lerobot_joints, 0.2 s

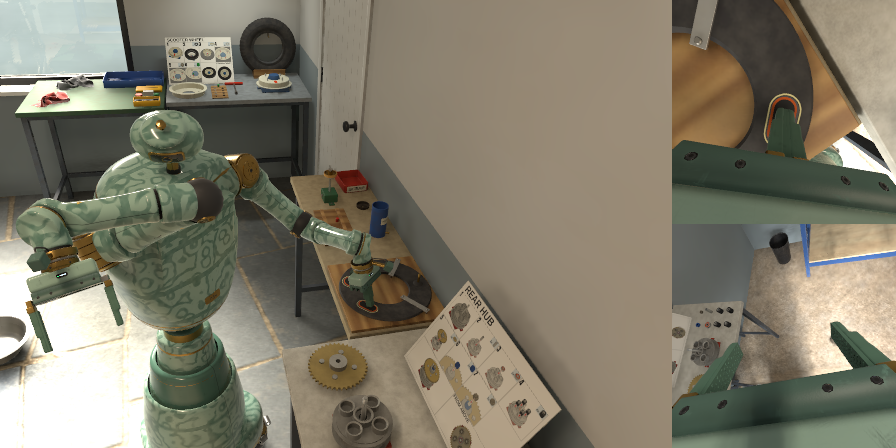R joints 127 -23 66 136 47 118 -125, 307 -458 444, 63 -26 -73, -48 -87 -11, 110. L joints 26 35 -16 102 73 -115 -124, 499 328 42, 29 -1 -96, -3 -100 0, 0. Torso joints 370. Base. Camera 1014 -801 1131, -42 72 -54, 85 53 5
{"right_j1.pos": 127.5, "right_j2.pos": -22.9, "right_j3.pos": 66.1, "right_j4.pos": 135.5, "right_j5.pos": 46.9, "right_j6.pos": 118.4, "right_j7.pos": -125.3, "right_grip.pos": 100, "left_j1.pos": 25.7, "left_j2.pos": 34.6, "left_j3.pos": -16.0, "left_j4.pos": 101.8, "left_j5.pos": 72.7, "left_j6.pos": -114.7, "left_j7.pos": -124.0, "left_grip.pos": 0, "t1.pos": 370.3, "forward.pos": 0.0, "left.pos": 0.0, "turn_left.pos": 0.0}

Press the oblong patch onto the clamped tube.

{"right_j1.pos": 127.4, "right_j2.pos": -23.0, "right_j3.pos": 66.1, "right_j4.pos": 135.5, "right_j5.pos": 46.9, "right_j6.pos": 118.4, "right_j7.pos": -125.2, "right_grip.pos": 100, "left_j1.pos": 25.0, "left_j2.pos": 34.3, "left_j3.pos": -16.2, "left_j4.pos": 101.0, "left_j5.pos": 71.1, "left_j6.pos": -112.8, "left_j7.pos": -125.3, "left_grip.pos": 1, "t1.pos": 370.2, "forward.pos": 0.0, "left.pos": -0.1, "turn_left.pos": 0.0}
